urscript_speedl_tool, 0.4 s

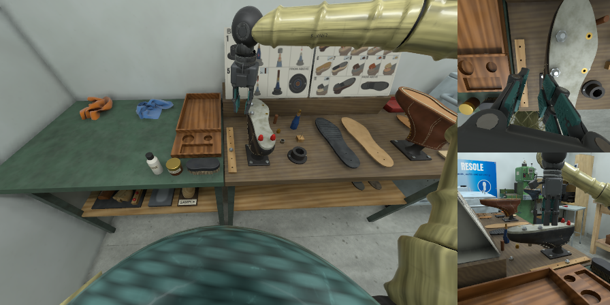R 51 315 516, 0 100 1, 96 0 -28, 29. Camera 502, 0 75 66, 100 0 0

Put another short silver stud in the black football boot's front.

speedl(in_tool([-0.162, -0.047, 0.100, -0.01, 0.00, -1.50]), a=5)
rq_move(189)
